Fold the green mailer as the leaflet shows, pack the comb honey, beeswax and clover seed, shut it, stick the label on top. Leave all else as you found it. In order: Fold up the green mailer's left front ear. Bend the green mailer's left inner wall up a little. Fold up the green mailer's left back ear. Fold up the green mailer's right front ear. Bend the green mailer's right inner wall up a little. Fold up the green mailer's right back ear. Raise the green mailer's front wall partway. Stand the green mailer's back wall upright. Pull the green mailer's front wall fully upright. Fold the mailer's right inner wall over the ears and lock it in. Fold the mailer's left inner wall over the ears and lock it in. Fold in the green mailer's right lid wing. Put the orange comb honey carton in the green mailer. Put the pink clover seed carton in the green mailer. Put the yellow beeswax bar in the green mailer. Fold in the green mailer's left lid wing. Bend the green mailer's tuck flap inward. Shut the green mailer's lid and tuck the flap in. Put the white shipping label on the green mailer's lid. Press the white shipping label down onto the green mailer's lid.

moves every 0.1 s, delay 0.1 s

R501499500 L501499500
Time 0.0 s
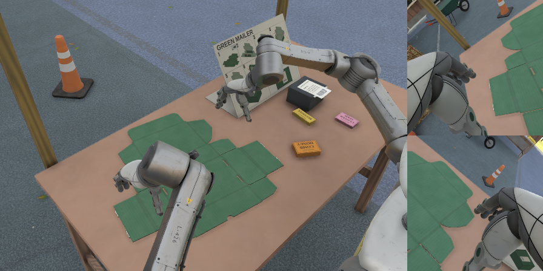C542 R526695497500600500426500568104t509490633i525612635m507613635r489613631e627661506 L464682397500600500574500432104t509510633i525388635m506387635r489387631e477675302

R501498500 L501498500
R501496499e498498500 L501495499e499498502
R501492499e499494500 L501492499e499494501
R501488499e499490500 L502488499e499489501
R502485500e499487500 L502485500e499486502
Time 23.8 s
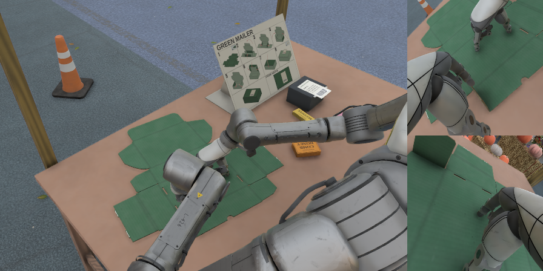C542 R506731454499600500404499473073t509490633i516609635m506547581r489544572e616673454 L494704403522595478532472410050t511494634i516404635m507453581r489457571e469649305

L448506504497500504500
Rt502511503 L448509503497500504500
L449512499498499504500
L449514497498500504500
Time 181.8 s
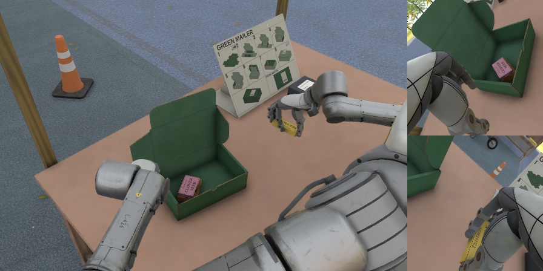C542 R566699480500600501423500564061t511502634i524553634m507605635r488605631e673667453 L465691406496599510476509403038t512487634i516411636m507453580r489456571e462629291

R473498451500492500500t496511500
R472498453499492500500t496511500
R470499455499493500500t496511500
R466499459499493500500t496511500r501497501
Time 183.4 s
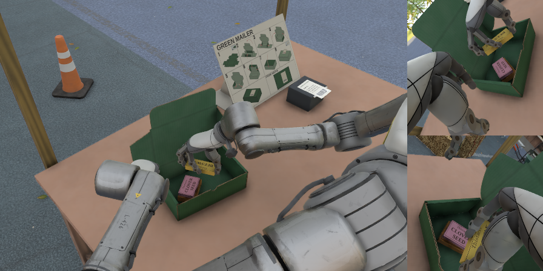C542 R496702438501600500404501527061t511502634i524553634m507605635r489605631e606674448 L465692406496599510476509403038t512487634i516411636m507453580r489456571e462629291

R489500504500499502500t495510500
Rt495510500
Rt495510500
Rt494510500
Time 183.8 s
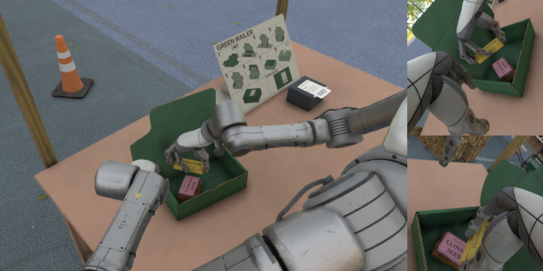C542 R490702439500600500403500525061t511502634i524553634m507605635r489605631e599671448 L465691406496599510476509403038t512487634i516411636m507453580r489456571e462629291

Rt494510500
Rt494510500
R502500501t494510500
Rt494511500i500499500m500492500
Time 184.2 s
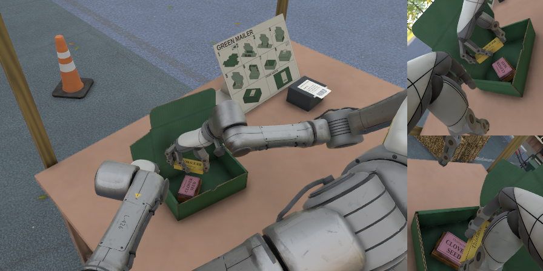C542 R490702440500600500403500525061t511502634i524553634m507605635r489605631e600671448 L465692406496599510476509403038t512487634i516411636m507453580r489456571e462629291

Rt494511500
Rt494511500
Rt494511500
R501508500t494511499
R500524502t494511499i500501500
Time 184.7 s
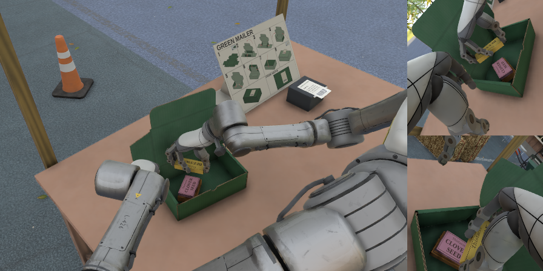C542 R490703440500600500403500525061t511502634i524553634m507605635r489605631e600672448 L465691406496599510476509403038t512487634i516411636m507453580r489456571e462629291

R500536503t494511500e503505495
R500537503t494511500
R500530503t497505500m500496500r500498500
R501521501t500501500i500499500m500500501r500499500
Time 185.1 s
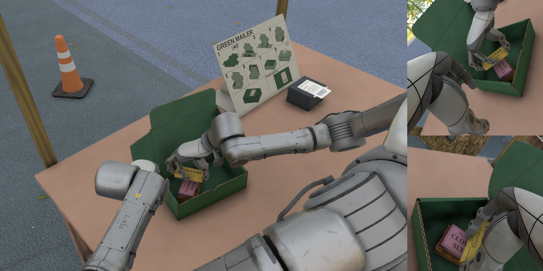C542 R489715441500600500403500525061t511502634i524553634m507605635r489605631e601674446 L465692406496599510476509403038t512487634i516411636m507453580r489456571e462629291

R501512500t500499500i500501500m500501500r500501500
hold
Rt500499500i500502500m500501500r500502500
Rt500499500i500502500m500501500r500502500
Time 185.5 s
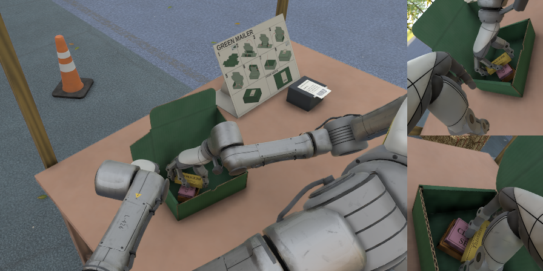C542 R489721441500600501403500525063t510501633i524554634m507607635r489606631e602675444 L465691406496599510476509403038t512487634i516411636m507453580r489456571e462629291

Rt499495500i500506501m500505500r500505500
Rt499494500i501514501m500506500r500506500
R502499500t499492500i500516501
Rt499493499i501521501m500502500
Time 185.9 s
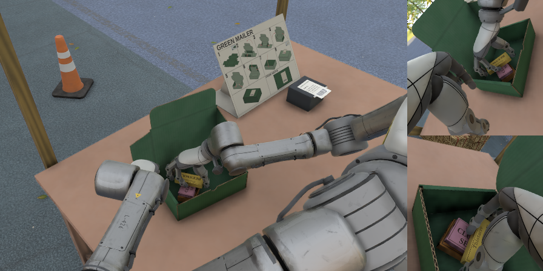C542 R489721441500600501403500525076t510495633i525563634m507612635r489612631e602675444 L465692406496599510476509403038t512487634i516411636m507453580r489456571e462629291

Ri501526500
Ri500534499
Ri499531498
Ri499516499
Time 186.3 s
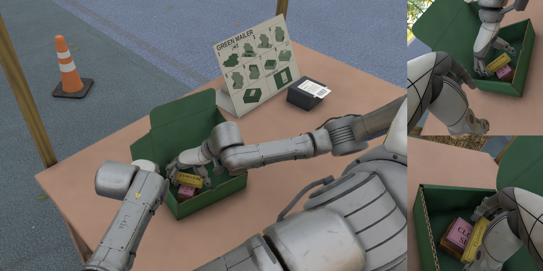C542 R489722441500600501403500525100t509489633i525598635m507613635r489613631e602675444 L465692406496599510476509403038t512487634i516411636m507453580r489456571e462629291

Ri500504501
Ri500503501
Rt500501501
Ri500504500
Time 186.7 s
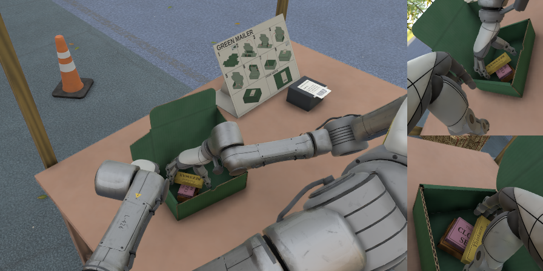C542 R489721441500600501403500525104t509489633i525611635m507613635r489613631e602675444 L465691406496599510476509403038t512487634i516411636m507453580r489456571e462629291

hold
hold
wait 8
R501489500
R501478499t501504501i500498501m500498500r500498500
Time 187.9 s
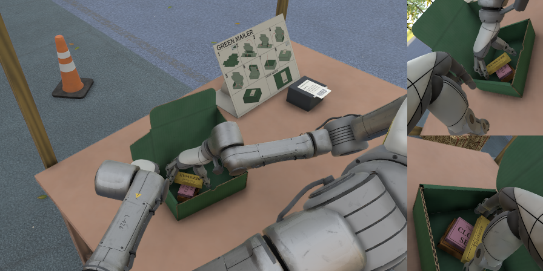C542 R489722441500600501403500525104t509490633i525613635m507613635r489613631e602675444 L465691406496599510476509403038t512487634i516411636m507453580r489456571e462629291

R502468498t501507501i500494501m500495500r500495500
R503464497t502510500i500491500m500491500r500492500
R504460496t502509500i500491500m500490500r500490500
R504461496t500503499m500495500r500495500
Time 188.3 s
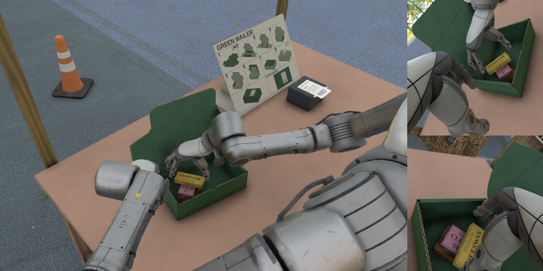C542 R490710440499600501403499525093t510498634i524605637m507608635r489608631e601673447 L465692406496599510476509403038t512487634i516411636m507453580r489456571e462629291

R503475497t500503500i500500499m500495500r500495500
R502490499i500498499m500496500r500497500
Rt500505501i500499500m500498500
Rt500501500m500499500
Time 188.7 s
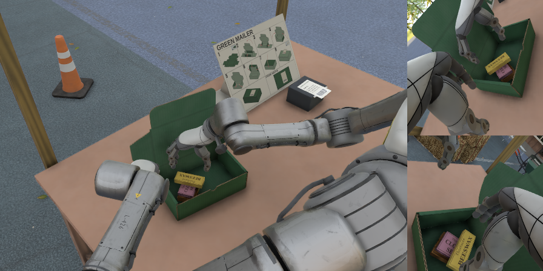C542 R490700439500600501403500525081t511503634i524601635m506600635r489601631e600671448 L465691406496599510476509403038t512487634i516411636m507453580r489456571e462629291

Ri500499500
Rt499497500i499501500m500493499r500498500
Rt499493500i497505500m499472490r499482497
Rt499493501i494511500m499456471r499453478
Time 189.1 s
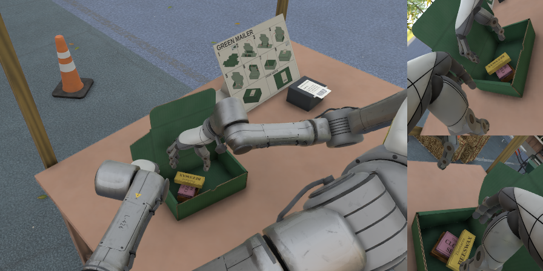C542 R490700439500600501403500525078t511503634i524600636m506595634r489598631e600671449 L465691406496599510476509403038t512487634i516411636m507453580r489456571e462629291

Rt499492500i494510499m500459454r500450456
Rt499492499i495506499m501478460r501466446
Ri497502499m500492475r502489463
Rm501498490
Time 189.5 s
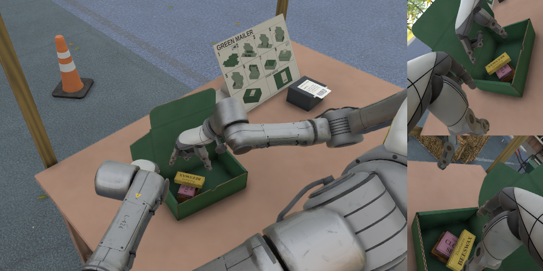C542 R490700439500600501403500525071t509492634i517611635m506549587r489544581e600671449 L465691406496599510476509403038t512487634i516411636m507453580r489456571e462629291

Rr500500495
R505499500t500502500i500496501r500500498 L500500502t500499500i500501500
R522501504503503499500t501506501i500492501e515503505 L491504512503502500500t501496500i500505500
R542504509506506498500t501509501i500489501 L481509523507505500500t501493500
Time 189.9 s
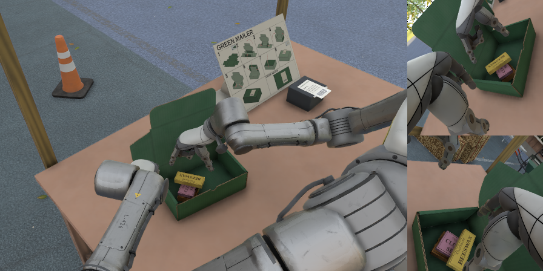C542 R492700439500600501403500525070t509492633i516609635m507547581r489544571e600671449 L464692407496599510476509403038t512487634i516412636m507453580r489456571e462629291

R552507512507507497500t502510500i500490500 L475512529509506500500t502491500i500505500
R550510514507506497500t502510500i500490500 L476511528508505500500i500505500
R535519515506505498500t502509500i500490500 L485506518505503500500t500499500i500505500
R518530517504503498500t502509500i500496500 Lt500499500
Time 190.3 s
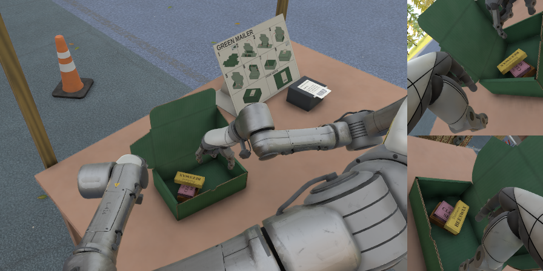C542 R511703445503599511406499534051t511504634i516595636m507547581r489544571e615676450 L454697419498598521468520407025t514478634i516419636m507453580r489456571e460631300

R503539516t501504500i500496500 L500499500t500495499i501508499r500500499
R497543514t501503500i500497500 Lt500501500i500501500r500501500
R497543508t500499500i500500499e501504494 Lt500500501
R499540504t500505500i500496500m500500498r500500499e501504493 Lt500502500
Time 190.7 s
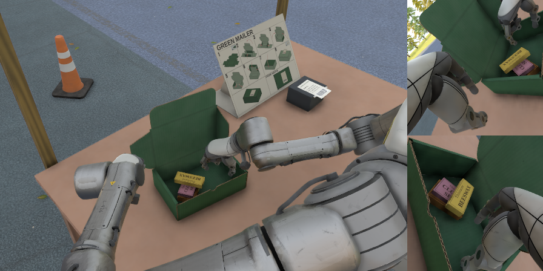C542 R512720451505599513406501535042t512510634i516590636m507547581r489544571e620678448 L453697419498598522468520407022t514477634i517424635m507453580r489457571e460631302

R501529501t500499500i500499500m500500499r500500501e501504493
R502517499t501502500r500500501e500503495 Lr500499500
R502510499t500501500i500497500r499500500
R502510500t500507500i501492500m500500498r500500497
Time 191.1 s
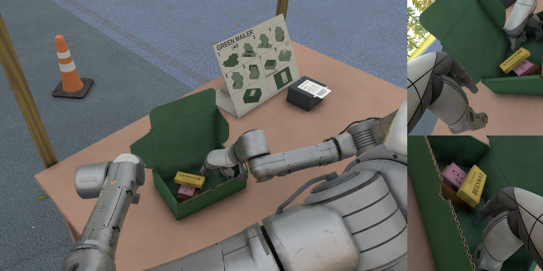C542 R512730452505599513406500535040t512512634i516588635m507547580r489543572e621679446 L453697419498598522468520407024t514477634i517422636m507453580r489457571e460631302

R502511500t500511499i501488499m500500496
Rt500511499r500500497
Rt501512499m500500497r500500497
Rt501511500i502492500m500500497r500500497
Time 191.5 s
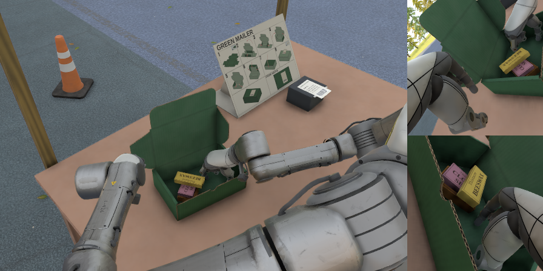C542 R511730452504599513406499535038t512512634i515585635m507547576r489544568e620679446 L454697419498597522468520407024t514477634i517422636m507453580r489456571e460631302

Rt500508500i501496500m500500497r500500497
Rt500506500i501499501m500500497r500501497
Rt500504500i501501501m500500497 L501499501
Rt500503500i501502501m500500499
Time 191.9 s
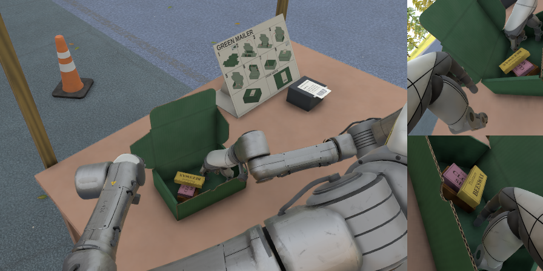C542 R511730452504599513406499535036t512513634i516583635m507547572r489544564e620679446 L454697419498597522468520407024t514477634i517422636m507453580r489456571e460631302

Rm500500502r500500501
Rt500502500i501503500m500500504r500500503
Rm500500504
Rt500501500m500500503r500500503
Ri501503501m500500502r500499503 L497497506500497498500
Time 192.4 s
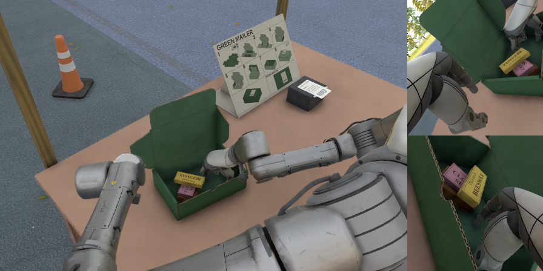C542 R511730452504599513406499535036t513513634i516584635m507547575r489544566e620679446 L454697419498597522468520407024t514477634i517422636m507453580r489456571e460631302

Rm500500502 L492494514500491493500
Ri501504501 L487491519499486489500
Rm500500502r500500501 L486491521499485488500
L485490521499485489500
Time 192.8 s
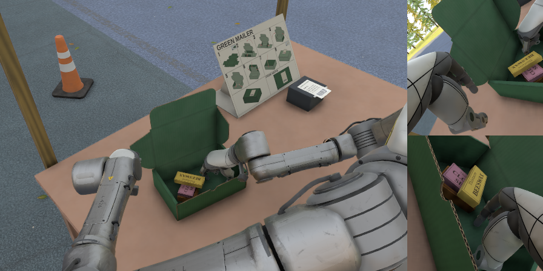C542 R511730452504599513406499535036t512513633i516584635m507547577r489543569e620679446 L451695423504598522480522405024t514477634i517422636m507453580r489456571e460632306

L485491521499485489500
L485491521499485489500
L485491521500485489500
L488491520500485490500
